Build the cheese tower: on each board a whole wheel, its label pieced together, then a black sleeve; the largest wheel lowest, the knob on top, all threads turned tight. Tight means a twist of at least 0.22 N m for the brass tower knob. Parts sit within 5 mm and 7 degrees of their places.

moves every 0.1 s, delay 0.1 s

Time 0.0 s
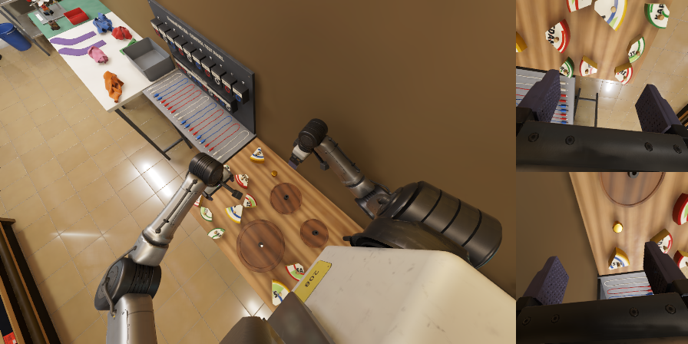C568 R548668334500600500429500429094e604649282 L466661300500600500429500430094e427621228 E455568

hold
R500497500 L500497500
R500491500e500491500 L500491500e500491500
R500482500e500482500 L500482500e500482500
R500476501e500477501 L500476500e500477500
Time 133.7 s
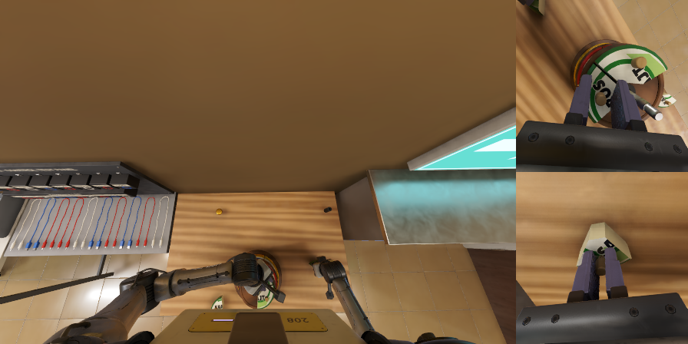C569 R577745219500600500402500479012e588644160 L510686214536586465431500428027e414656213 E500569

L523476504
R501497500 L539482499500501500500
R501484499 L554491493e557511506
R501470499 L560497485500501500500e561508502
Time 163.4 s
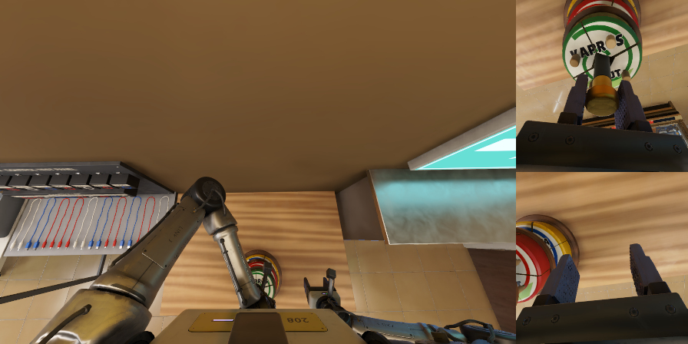C569 R557696211500592538600500500064e634624190 L502675206499600500577500436035e463625278 E500569

L502499501500553499500e498501499
L502499501500553499500e500500500
L502499501500554499500e500499501
L502499501500553499500e502497502
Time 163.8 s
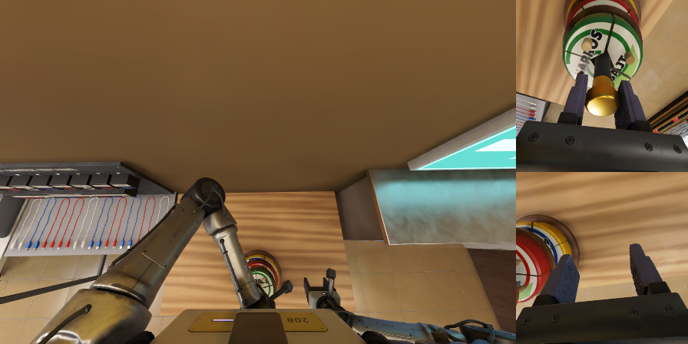C569 R557696211500592538600500500064e634624190 L502676207499600500519500402035e462626278 E500569

L502499501499553499500e504495502
L502499500499553500500e514486507
L502499500499542500500
L502499500499521500500
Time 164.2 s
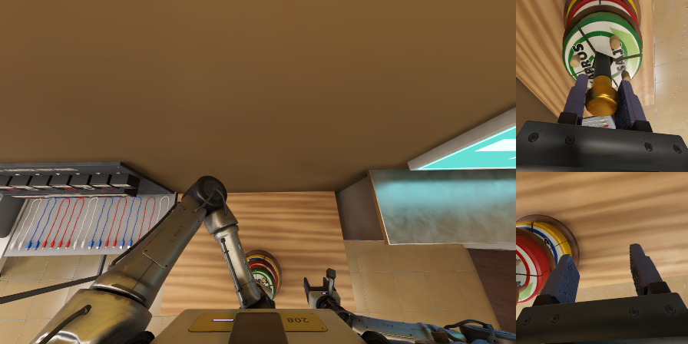C569 R557696211500592538600500500064e634624190 L502676207500600500445500417035e465623279 E500569

hold
hold
L502499500500500500511
hold
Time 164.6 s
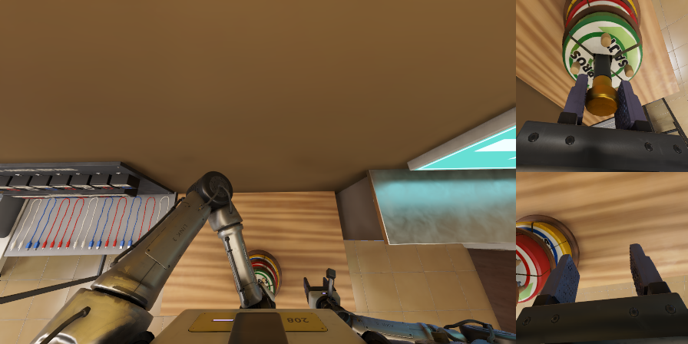C569 R557696211500592538600500500064e634624190 L502676207500600500430500428035e468620281 E500569

hold
hold
L500500500500496500500
L500500500500478500500e483516494
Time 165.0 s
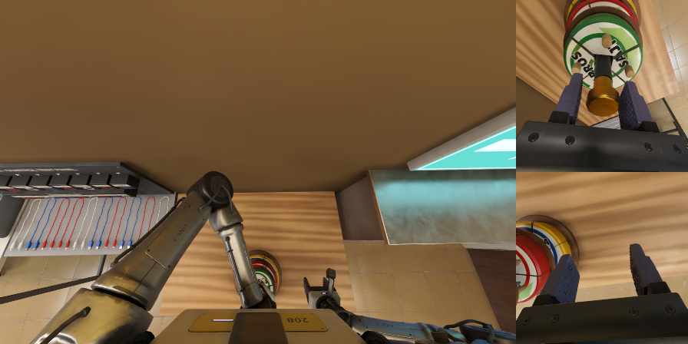C569 R557696211500592538600500500064e634624190 L502675207500600500431500428046e469620281 E500569

L500500500500459500500
L499500499500450500500e465533481
L500500500500448500500
L500500500500448500500e466532474
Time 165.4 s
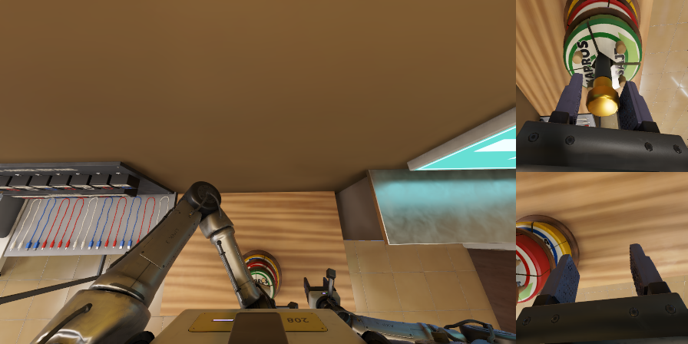C569 R557696211500592538600500500064e634624190 L502675207500600500483500401046e459630276 E500569

L500500500501448500500
L500500499501448500500
L500500500500448500500e472526465
L500501500500448500500
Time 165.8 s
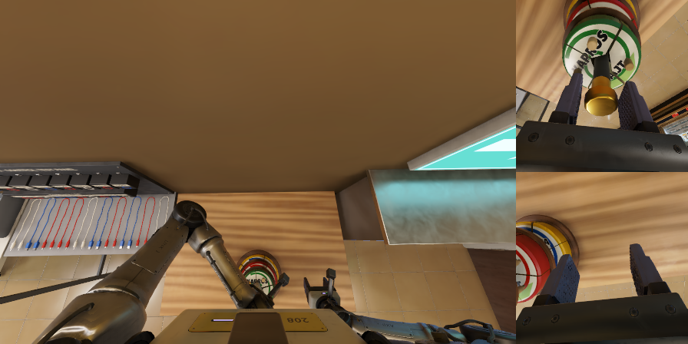C569 R557696211500592538600500500064e634624190 L503675207500600500557500418046e445642264 E500569

L499501500501448500500
L500500500501448500500
L500500500500449500500e481519456
L500500499500448500500
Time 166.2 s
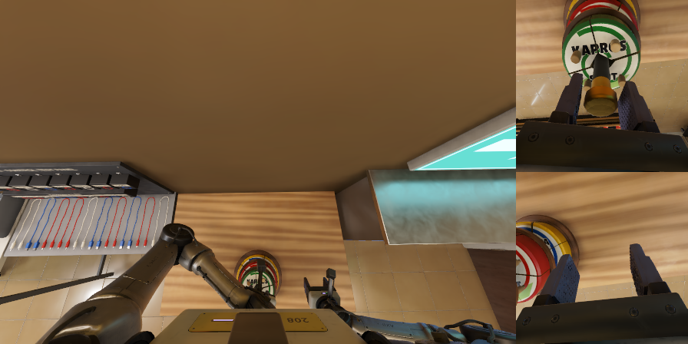C569 R557696211500592538600500500064e634624190 L502675207500600499600500490046e433654242 E500569

L500500499501448500500e489512463
L500500500501448500500e495505482
L500500501501448500500e499501496
L500500501500448500500e500500500
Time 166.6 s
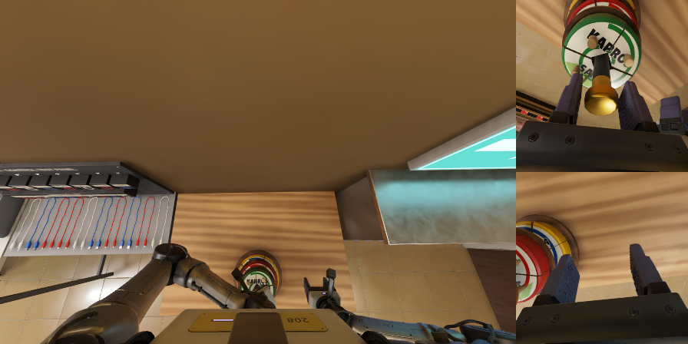C569 R557696211500592538600500500064e634624190 L502675207500600500583500555046e430657233 E500569

L501500500500449500500e501500501
L501500500500448500500e501500501
L500500500500448500500e500499501
L500500500500447500500e500499500
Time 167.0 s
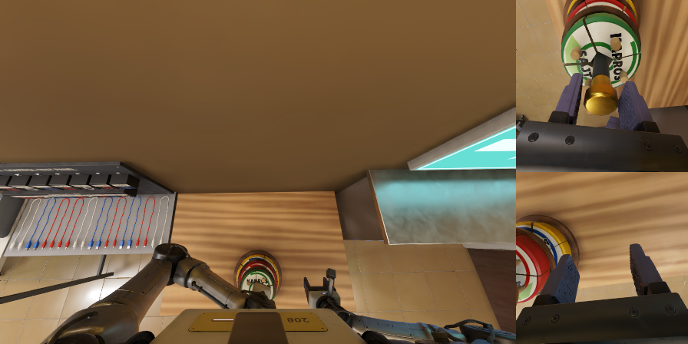C569 R557696211500592538600500500064e634624190 L502675207500600500512500599046e430657233 E500569

L500500500500447500500e500500500
L500500500500448500500e500500500
L500500500500448500500e500500501
L500500500500448500500e500500501
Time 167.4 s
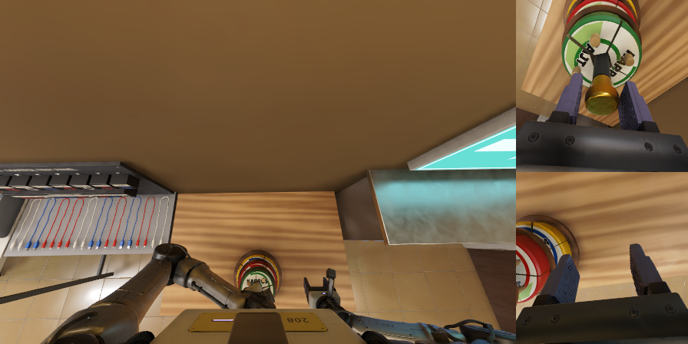C569 R557696211500592538600500500064e634624190 L502675207500600500439500579046e430657233 E500569

L500500500500448500500e500500500
L500500500500448500500e500500500
L500500500500451500500e500500500
L500500500500469500500e500500501
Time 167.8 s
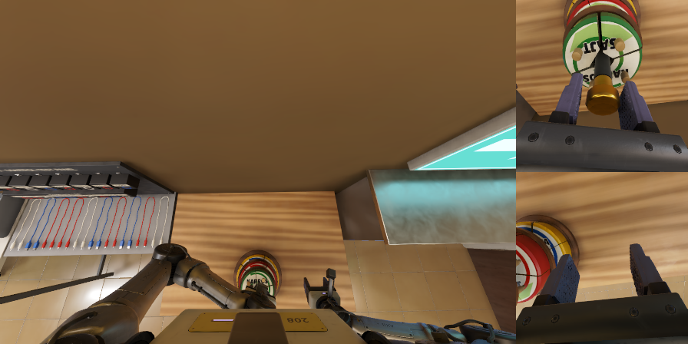C569 R557696211500592538600500500064e634624190 L502675207500600500403500524046e430657233 E500569

L500500500500488500500
hold
L500500500500500500460
L500500500500501500460
L500500500500501500460
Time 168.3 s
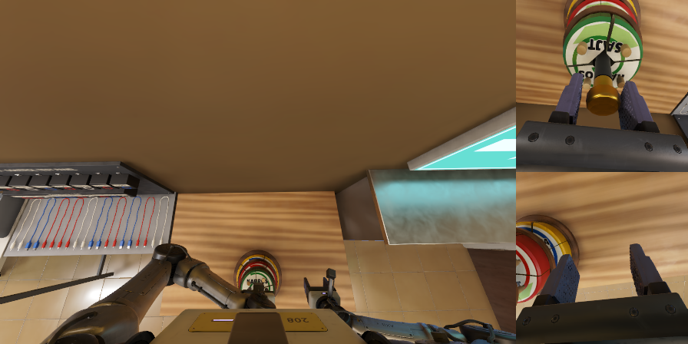C569 R557696211500592538600500500064e634624190 L502675207500600500400500505046e430657232 E500569

hold
L500500500500500500462
hold
L501500500500503500500
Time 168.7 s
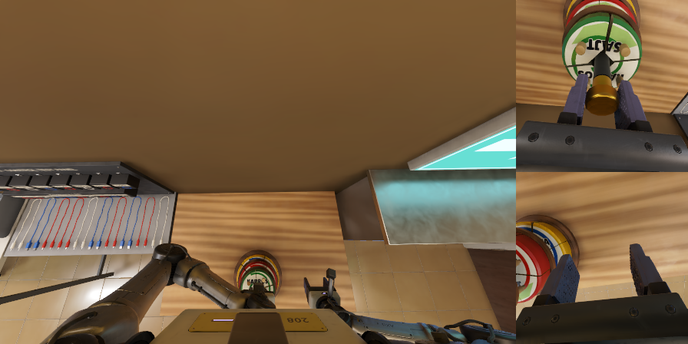C569 R557696211500592538600500500064e634624190 L502675207500600500400500506035e430657233 E500569

L501500500500521500500
L501500500500541500500e512489537
L501500500500552500500
L501499500500554500500
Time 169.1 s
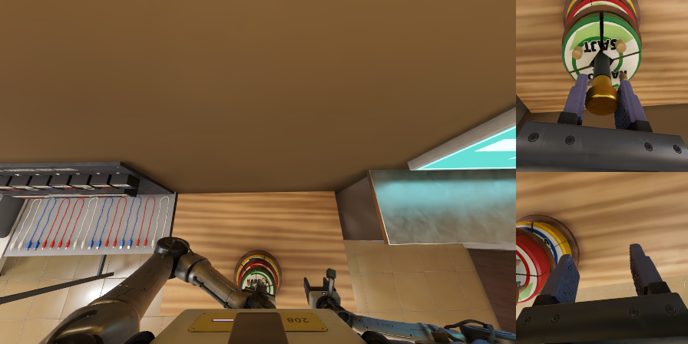C569 R557696211500592538600500500064e634624190 L502675207500600500406500535035e432655240 E500569

L501499500500553500500e522479543
L501499500500553500500
L501499500500554500500
L501499500499553500500e529473537
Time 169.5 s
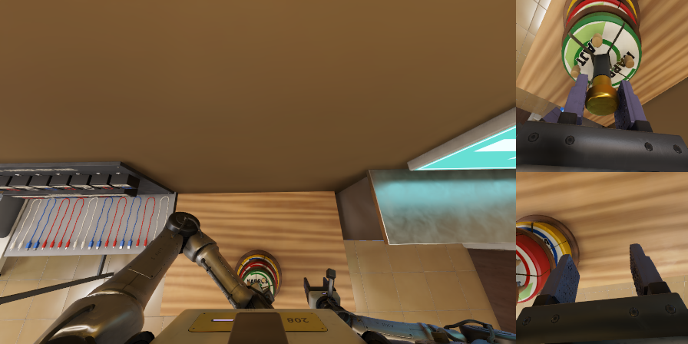C569 R557696211500592538600500500064e634624190 L502676207500600500468500595035e444644262 E500569

L500499500499553500500
L500499501500554500500
L500499501500554500500
L500499501500553500500
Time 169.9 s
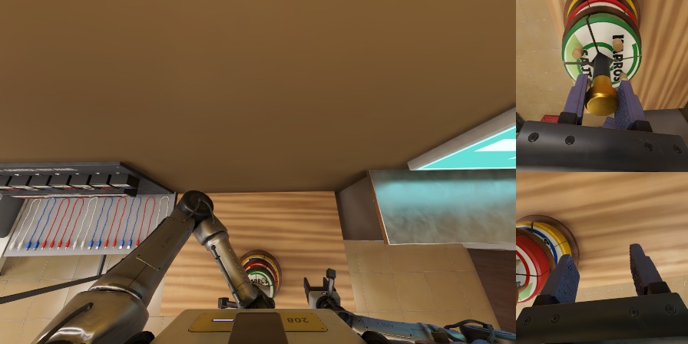C569 R557696211500592538600500500064e634624190 L502675207500600500544500590035e457631275 E500569

L500499501500553500500e520479513
L500499501500553500500e507492505
L501499501500553500500e502498502
L501499501500553500500e501499501
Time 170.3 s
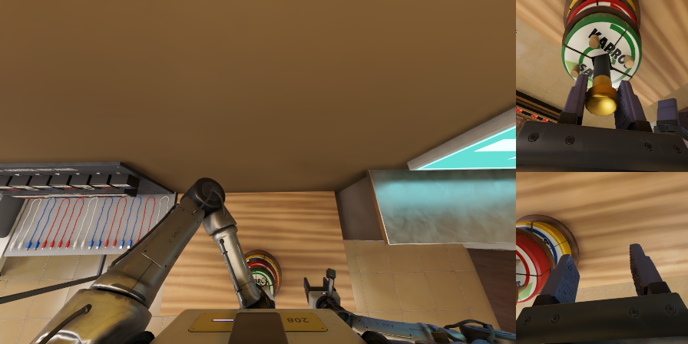C569 R557696211500592538600500500064e634624190 L502676206500600500594500533035e462626278 E500569

L501499502500553500500e500498501
L501499502500554500500e501498501
L501499502500554500500e501498501
L501499502500553500500e497503498
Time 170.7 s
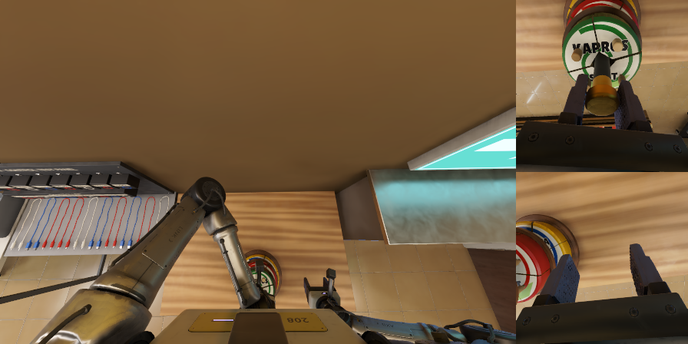C569 R557696211500592538600500500064e634624190 L502676206500600500590500457035e463625278 E500569

L502499501500553500500e496504498
L502499501500553500500e498502499
L502499501500553499500e501499500
L502499501500554499500e501499501
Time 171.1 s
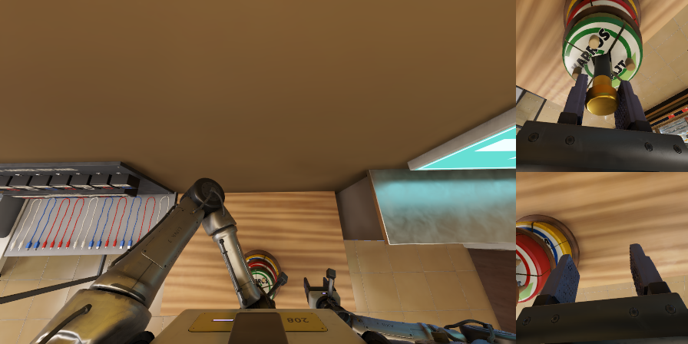C569 R557696211500592538600500500064e634624190 L502676206499600500543500410035e462627278 E500569

L502499501500554499500e501499501
L502499501500553499500e509491505
L502499500500553500500e516485508
L502499500500550500500e516485507
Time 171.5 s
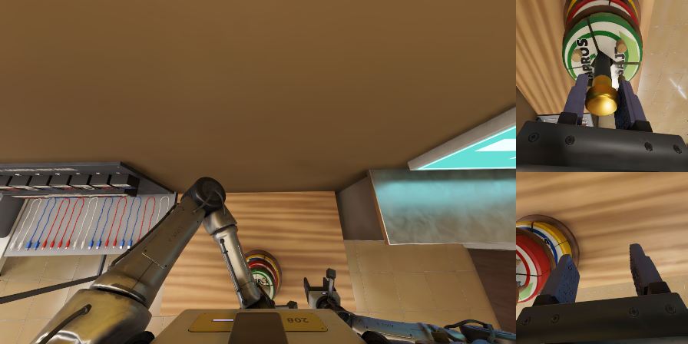C569 R557696211500592538600500500064e634624190 L502676207500600500458500409035e466623279 E500569

L502498500499531500500
L502498500499512500500
hold
hold
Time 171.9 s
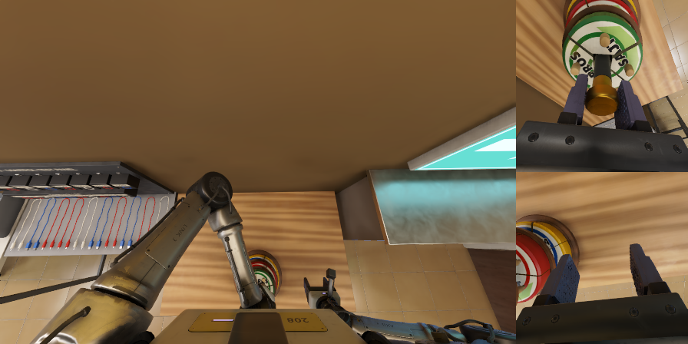C569 R557696211500592538600500500064e634624190 L502676207500600500427500432035e468620281 E500569

L502498500499500500511
hold
hold
hold
L500499500500500500500
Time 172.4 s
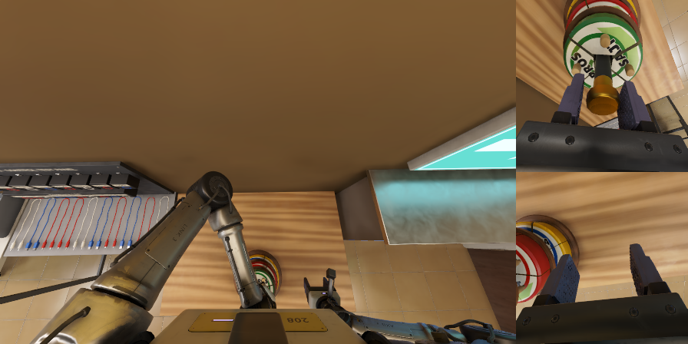C569 R557696211500592538600500500064e634624190 L502675207500600500427500432046e468620281 E500569

L500500500
L500500500500496500500
L500500500500478500500
L500500499500459500500e471528487
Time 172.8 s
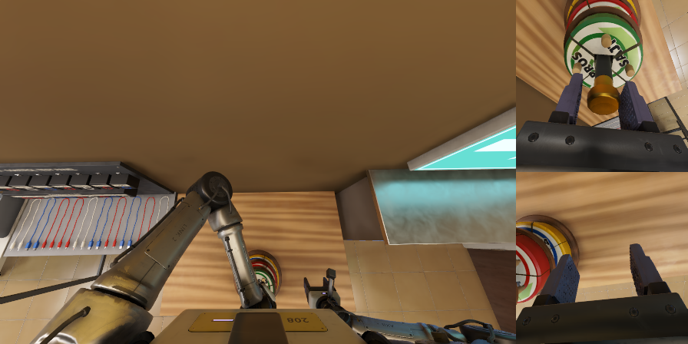C569 R557696211500592538600500500064e634624190 L502675207500600500431500427046e468620281 E500569

L500501499500450500500
L500501500500448500500e465533477
L500500501500448500500
L499500500500448500500
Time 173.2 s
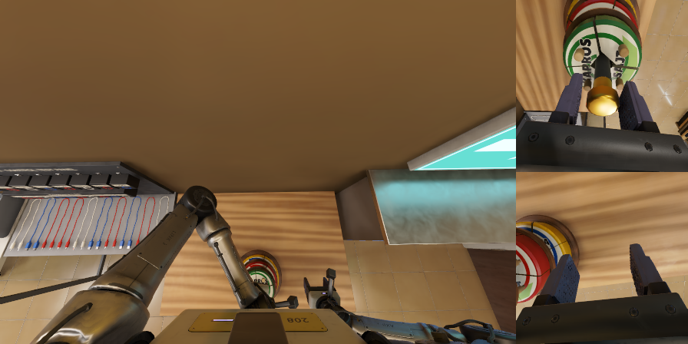C569 R557696211500592538600500500064e634624190 L503675207500600499508499400046e451636271 E500569

L500500500501448500500e471529467
L500500499501447500500
L500500499500448500500
L500500500500449500500
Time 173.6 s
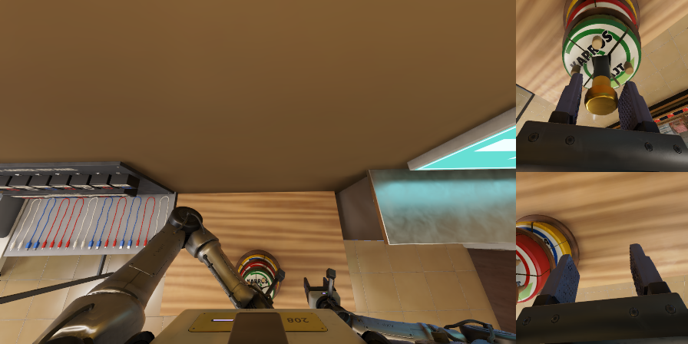C569 R557696211500592538600500500064e634624190 L502675207500600500569500427046e442645260 E500569

L500500500501448500500e479521457
L500500500501448500500
L500500500500448500500
L500500500500448500500e489511464
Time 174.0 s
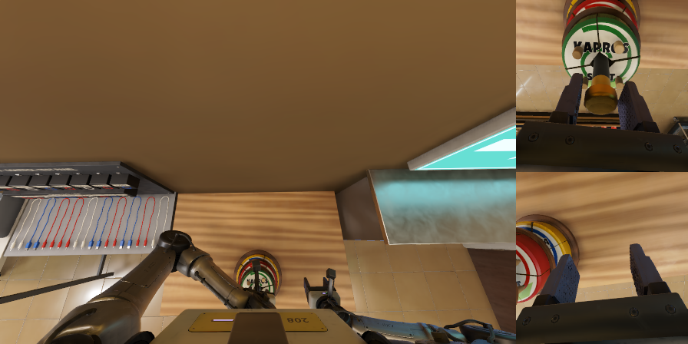C569 R557696211500592538600500500064e634624190 L502675207500600500600500506046e431655238 E500569

L500501499500448500500e495506481
L500500500501448500500e500502495
L500500501501448500500e501500500
L501500500500448500500e501499501
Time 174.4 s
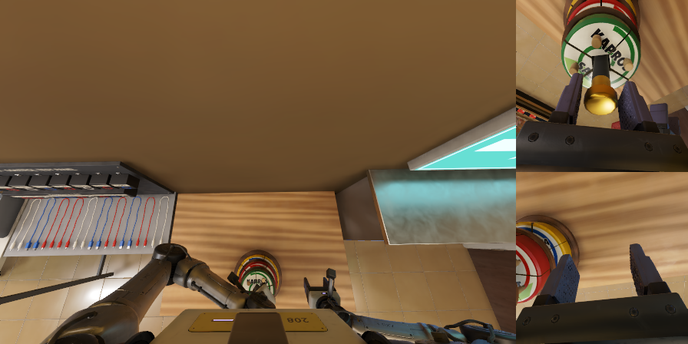C569 R557696211500592538600500500064e634624190 L502675207500600500567500574046e430657233 E500569

L500500500500447500500e501499501
L500500500500451500500e500500501
L500500500500470500500
L500500500500489500500e500500500
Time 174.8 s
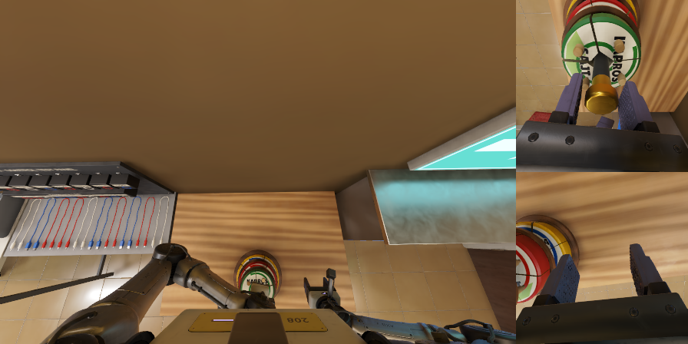C569 R557696211500592538600500500064e634624190 L502675207500600500509500600046e430657232 E500569

hold
L500500500500500500460
L500500500500500500460
L500500500500500500460
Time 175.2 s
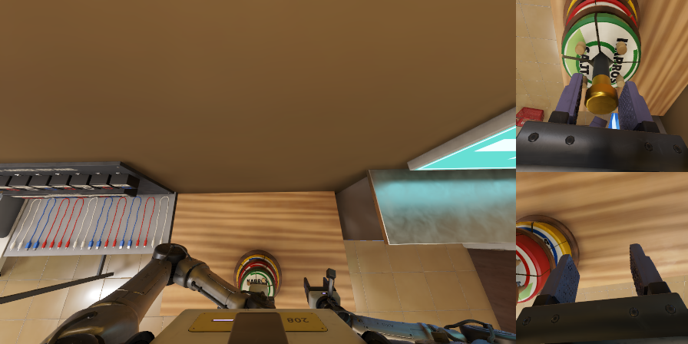C569 R557696211500592538600500500064e634624190 L502675207500600500507500600046e430657233 E500569

L500500500500500500460
L500500501500500500464
hold
L500500501500504500500
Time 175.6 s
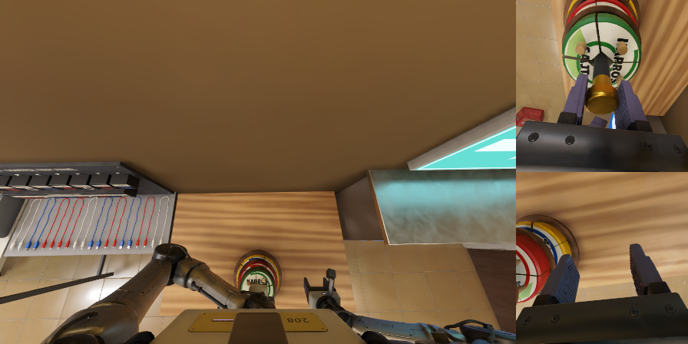C569 R557696211500592538600500500064e634624190 L502675207500600500507500600035e430657233 E500569

L500500501500522500500
L501500501500541500500
L501500501500551500500
L501500501500553500500
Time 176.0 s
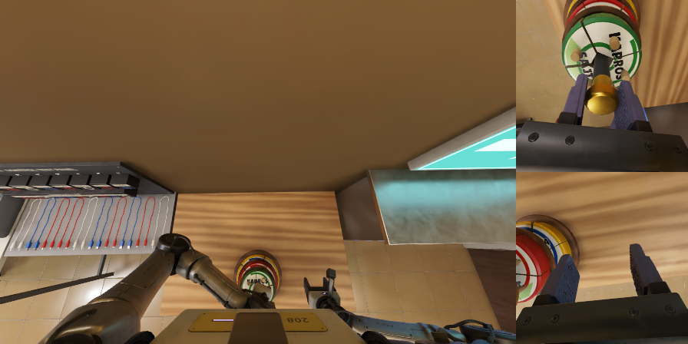C569 R557696211500592538600500500064e634624190 L502675207500600500554500584035e434653245 E500569

L501499501500553500500
L501499501500553500500
L501499501500553500500
L501499501500553500500
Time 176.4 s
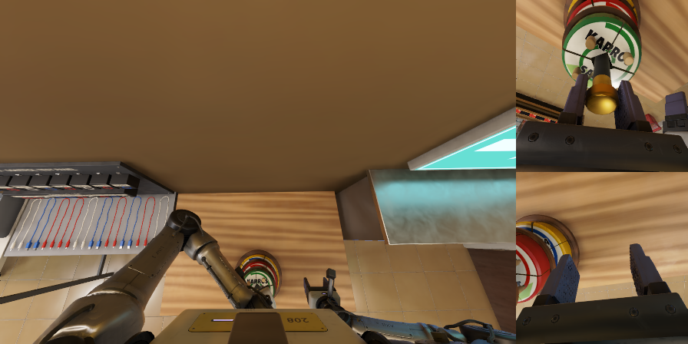C569 R557696211500592538600500500064e634624190 L502675206500600500595500531035e441646258 E500569

L501499501500553500500
L501499501500553500500
L502499501500553500500
L502499501500553500500e533469523
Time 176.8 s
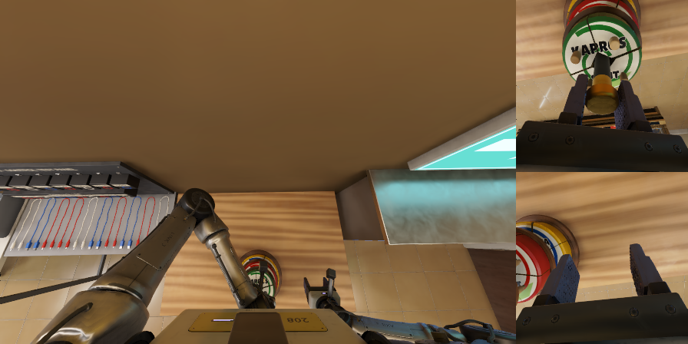C569 R557696211500592538600500500064e634624190 L502675206500600500590500456035e453635272 E500569

L502499501500553500500e521480513
L502499501500553499500e508492505
L502499501500553499500e502497501
L502499501500553499500e501499501
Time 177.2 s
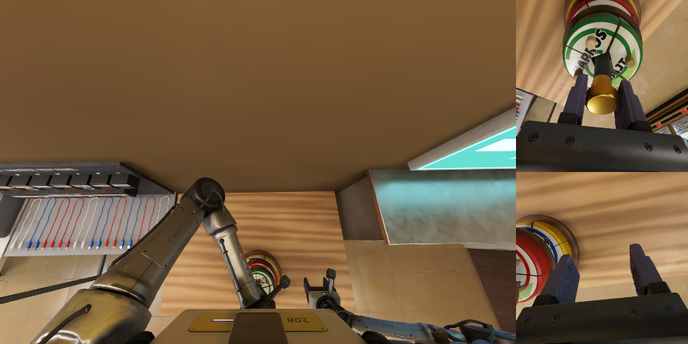C569 R557696211500592538600500500064e634624190 L502675207499600500533500406035e462626278 E500569

L502499501500553499500e500499501
L502499501500553499500e504496503
L502499501499553499500e517482508
L502499500500551500500
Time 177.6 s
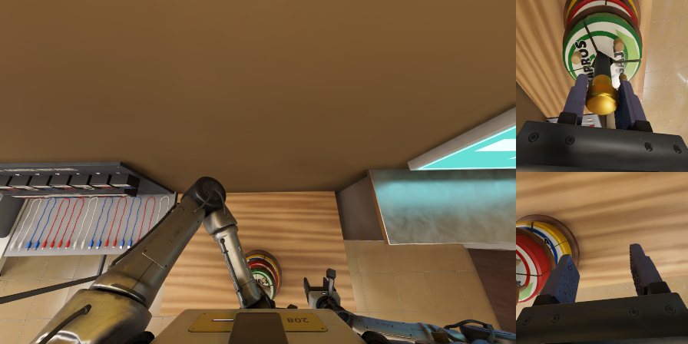C569 R557696211500592538600500500064e634624190 L502675207500600500459500409036e463625278 E500569

L501499501500533500500
L500499501500513500500
L500499502
hold
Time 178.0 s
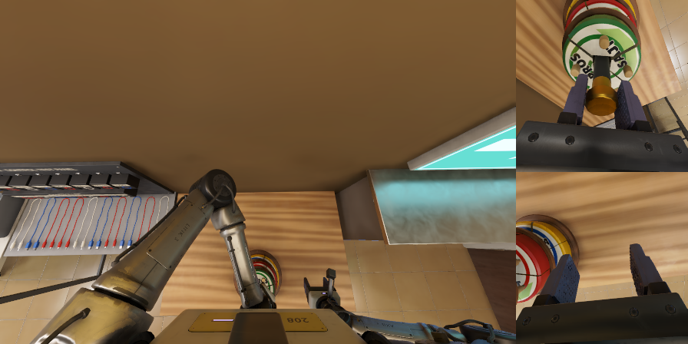C569 R557696211500592538600500500064e634624190 L502675206500600499428499431035e471618281 E500569

L500499502501502500521
Le498501500
hold
hold
hold
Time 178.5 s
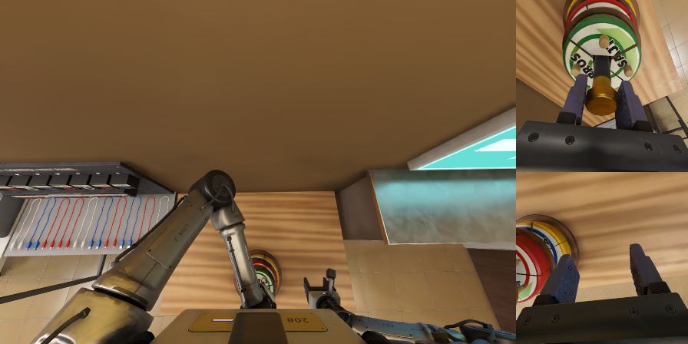C569 R557696211500592538600500500064e634624190 L502675207500600500427500431041e471618281 E500569

hold
L500498500500498500500
L500490500500491500500
L499482502500482500514
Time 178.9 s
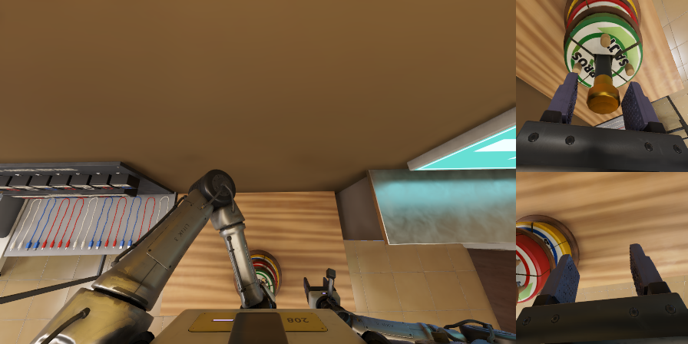C569 R557696211500592538600500500064e634624190 L502675207500600500429500430056e470618281 E500569

L491480514500474500500
L483482530500470500500
L473489547500470500500e431485521
L467497557500472500500e415476519
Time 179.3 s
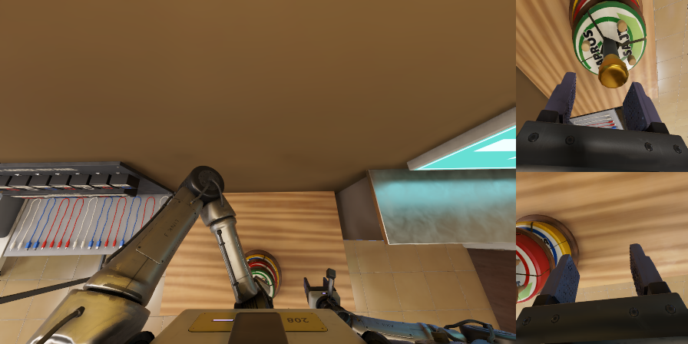C569 R557696211500592538600500500064e634624190 L499667213500600500456500410065e460617285 E500569

L465500559500473500500e413470512
L468500556500475500500e422468504
L474500545500480500500
L482500531501486500500
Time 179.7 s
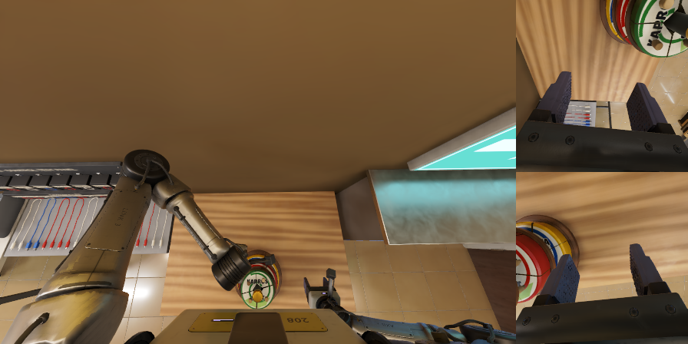C569 R557696211500592538600500500064e634624190 L483666240500600499498499400070e418603290 E500569

L491500516501492500500
hold
hold
hold
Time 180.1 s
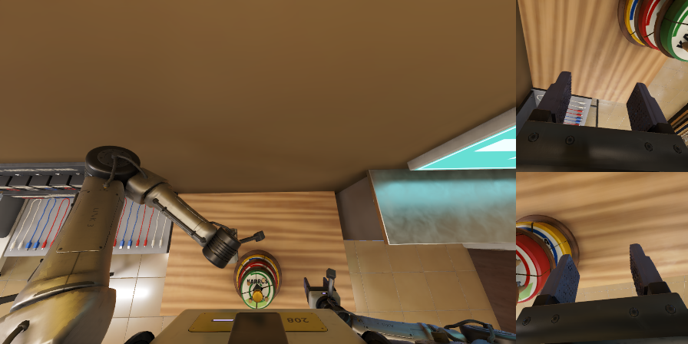C569 R557696211500592538600500500064e634624190 L480666246500600500509500400070e413600289 E500569

hold
hold
hold
hold
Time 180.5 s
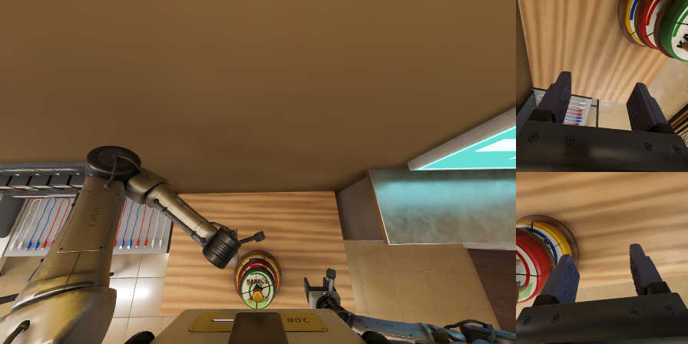C569 R557696211500592538600500500064e634624190 L480666246500600500508500400070e413600289 E500569

hold
hold
hold
hold
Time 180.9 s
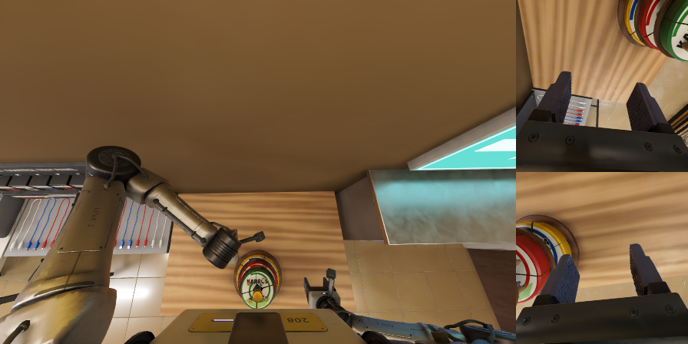C569 R557696211500592538600500500064e634624190 L480666246500600500508500400070e413600289 E500569

done
